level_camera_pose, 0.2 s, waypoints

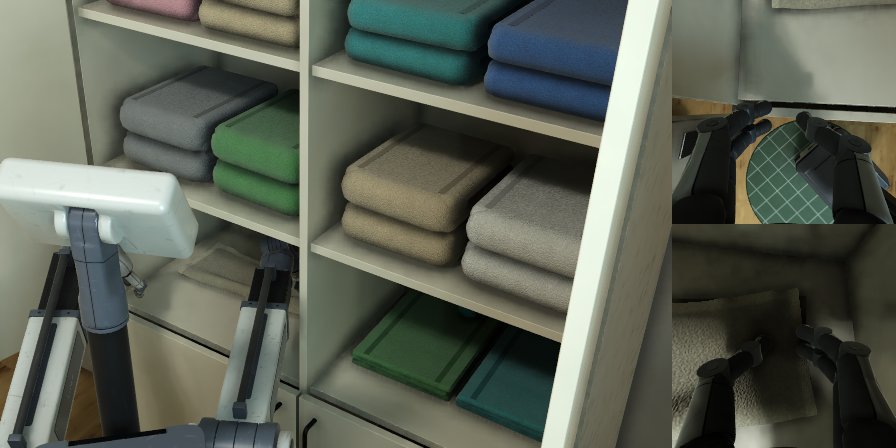R 8 1142 1622, 42 80 44, 85 -17 -50, 27, tips 0 -22 146, 12 21 147, -12 22 147. L -427 1089 1556, 20 90 39, 84 5 -54, 26, tips 0 22 145, 12 -21 147, -12 -21 147. Camera 2026, 1 51 86, 100 -2 0
R502786656542580544585483450027t500500500i500500500m500500500 L393772639520590539584505446026t500500500i500500500m500500500

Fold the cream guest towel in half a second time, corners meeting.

R502786656542580544585483449028i500501500 L383770622520592533584501446026
